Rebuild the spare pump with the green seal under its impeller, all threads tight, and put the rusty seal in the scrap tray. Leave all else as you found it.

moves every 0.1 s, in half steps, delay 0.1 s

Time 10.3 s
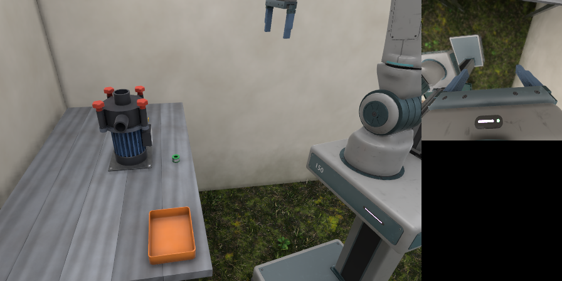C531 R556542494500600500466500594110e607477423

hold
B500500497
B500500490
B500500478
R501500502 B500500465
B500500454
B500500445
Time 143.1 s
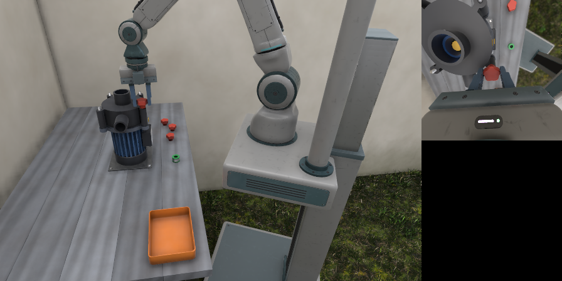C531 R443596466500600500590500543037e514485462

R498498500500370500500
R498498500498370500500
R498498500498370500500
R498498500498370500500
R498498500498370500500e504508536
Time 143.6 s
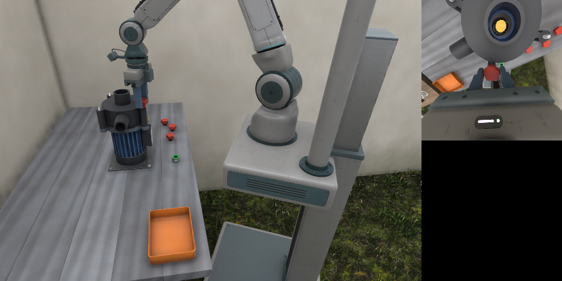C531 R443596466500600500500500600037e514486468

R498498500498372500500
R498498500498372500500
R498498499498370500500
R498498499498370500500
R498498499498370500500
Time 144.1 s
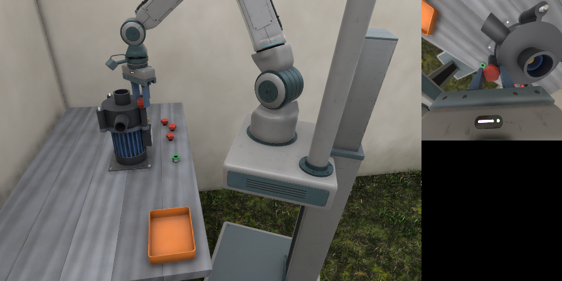C531 R443596466500600501410500544037e515488477

R498498499498370500500e502518551
R498496500498370500500
R498496500498370500500
R498496500500370500500
R496496501500370500500
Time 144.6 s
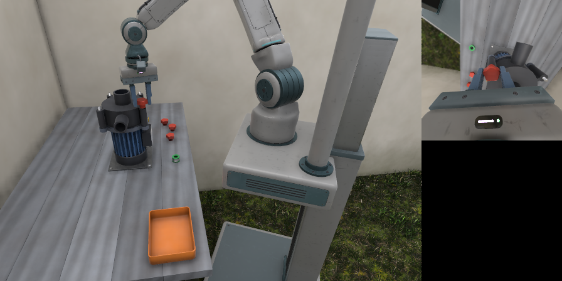C531 R443596466500600500422500437037e516493489

R496496501500370500500e498538562
R496496501500370500500
R496496501500370500500
R498496500500372500500e493558569
R496494501500402502500e493560565
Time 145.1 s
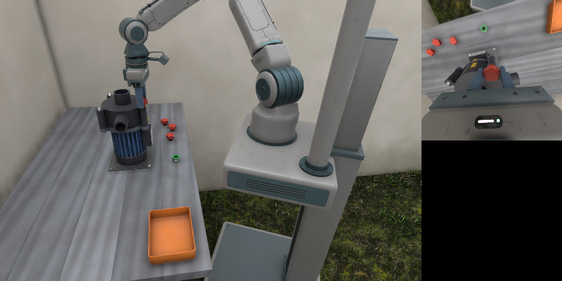C531 R443596466501600500523500403037e515504504

R496494501499450502500
hold
hold
R500500500500500500500
hold
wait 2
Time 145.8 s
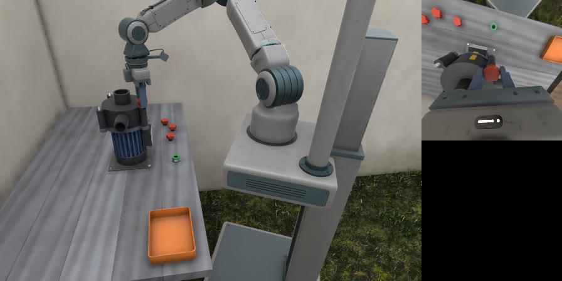C531 R443596466500600500544500410037e514509509

hold
R500500502500500500511
hold
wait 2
R500498498500524500500
R498496499500568500500
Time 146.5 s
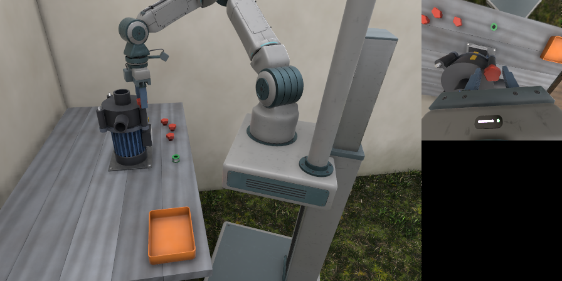C531 R443596466500600500540500408048e515508509

R498496499500604500500
R498498499500620500500
R500500500500624500500
R500500500500624500500
R500500500500622500500
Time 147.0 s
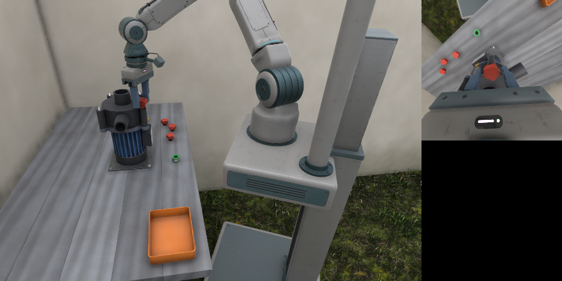C531 R443596466500600500445500417048e516497496

R500500500500622500500e501470452
R500500500500622500500
R502500500500622498500
R500498500500622498500
R500498500500622500500
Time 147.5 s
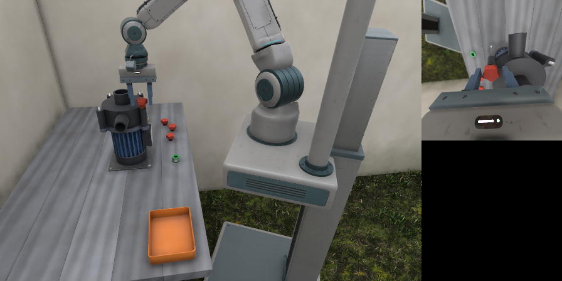C531 R443596466500600500400500508048e516490483

R500500500500622500500
R502502500500624500500
R500500500500624498500e497492468
R500500500500622498500
R500500502500622500500
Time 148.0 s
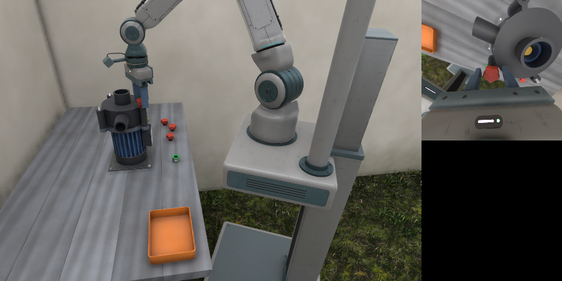C531 R443595466500600500459500591048e515487474

R502500500502622500500
R502500500500622500500
R500500500500622498500
R500500502500624500500
R500500500500624500500e497496480
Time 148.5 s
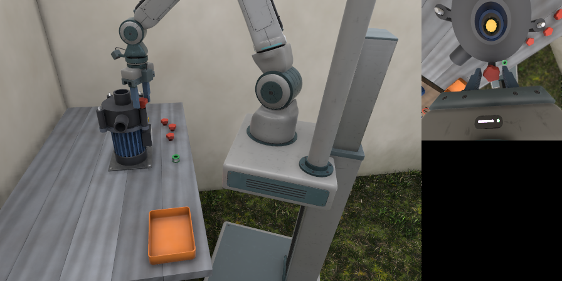C531 R443595466500600500560500580048e514485465

R502500500500622500500
R500500500500622500500
R500500500500622500500
R500500498500624500500
R500500500500624500500
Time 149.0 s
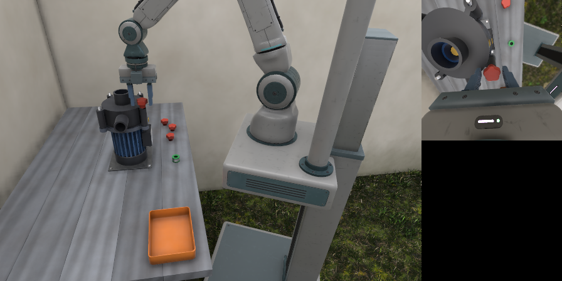C531 R443596466500600500599500486048e514485460

R500500500500622498500
R500500500500622498500
R500500500502622500500e499500486
R500500500502602500500
R502500501500556500500
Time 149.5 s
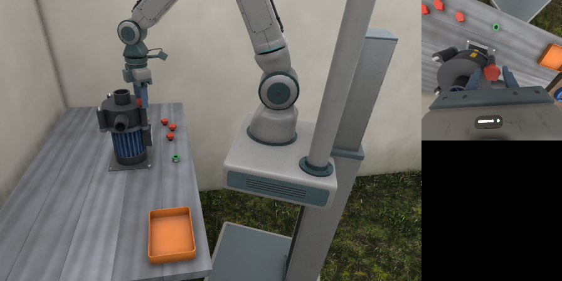C531 R443596465500600500539500408048e513485456

R500500502500518500479
hold
hold
hold
R500500500500478500500
R500500500500434500500
